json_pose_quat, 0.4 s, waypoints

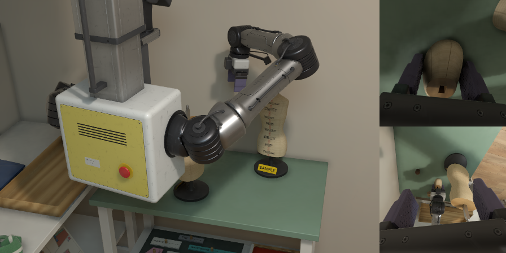R 540 -119 409, -6 8 -99, -81 -59 0, 86. L 414 209 16, 1 1 -100, 94 34 2, 58. Base. Camera -1025 -772 1126, 78 42 -46, 46 -89 -4
{"right": {"position": [0.540, -0.119, 0.409], "rotation": [0.025, -0.891, 0.452, 0.044], "gripper": 0.086}, "left": {"position": [0.414, 0.209, 0.016], "rotation": [0.003, 0.575, 0.818, 0.008], "gripper": 0.058}, "base": [0.000, 0.000, 0.000]}

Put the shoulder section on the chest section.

{"left": {"position": [0.414, 0.209, 0.019], "rotation": [0.004, 0.573, 0.819, 0.008], "gripper": 0.055}, "base": [-0.001, 0.000, 0.000]}
